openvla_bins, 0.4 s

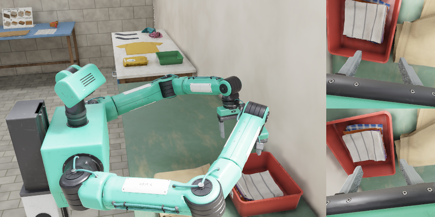R 322 172 1194, 5 75 66, -98 17 -11, 77. L 295 104 1330, 12 94 33, -98 16 -10, 77. Base. Camera 968, -3 -89 -45

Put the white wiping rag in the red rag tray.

97 108 102 127 127 134 204 93 98 123 127 126 134 206 128 128 128
